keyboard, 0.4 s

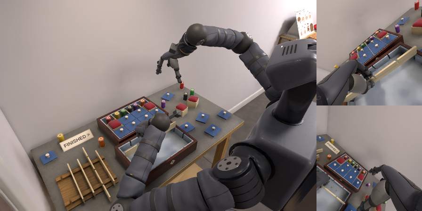R 47 428 775, 0 100 0, -73 0 69, 96, tips 15 -12 123, 23 106 124, 6 106 125, -10 40 66, -21 39 60. L -41 687 655, 1 100 5, 61 4 -79, 0, tips 15 -39 124, 23 -55 125, 6 -54 125, -10 -43 55, -22 -42 51. Base. Camera 776, 0 60 80, 100 0 0

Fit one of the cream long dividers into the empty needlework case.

L> d2 f12 w1 k1 j1 x1
